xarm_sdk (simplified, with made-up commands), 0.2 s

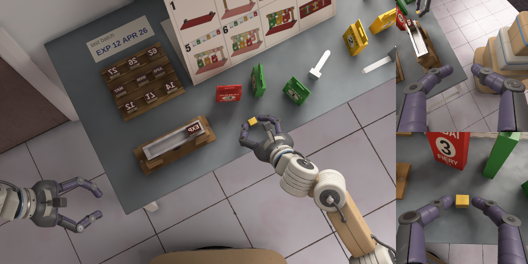R 573 -88 26, 65 30 -70, 42 -91 0, 27, tips 0 -22 146, 0 22 147. L 379 276 201, 0 -74 -67, -100 0 0, 25, tips 0 21 146, 0 -21 147. Base. Camera 308 68 1377, 18 -1 -98, -4 -100 0
right.set_servo_cartesian([572.7, -87.7, 25.9, 179.8, -45.7, 25.0])
right.set_gripper_position(184)
right.move_thumb(0.0, -22.3, 146.2)
right.move_index(0.0, 21.7, 146.8)
left.set_servo_cartesian([378.7, 275.6, 201.4, 179.9, -48.1, -90.2])
left.set_gripper_position(170)
left.move_thumb(0.0, 21.3, 145.8)
left.move_index(0.0, -20.5, 146.6)
base.move(0.0, 0.0, 0.0)

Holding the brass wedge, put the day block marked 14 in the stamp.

right.set_servo_cartesian([574.5, -86.7, 21.5, 179.8, -45.8, 24.9])
right.set_gripper_position(114)
right.move_thumb(0.0, -17.4, 146.2)
right.move_index(0.0, 16.8, 146.8)
left.set_servo_cartesian([378.7, 275.6, 201.3, 179.8, -48.2, -90.1])
left.set_gripper_position(174)
left.move_thumb(0.0, 21.6, 145.9)
left.move_index(0.0, -20.9, 146.7)
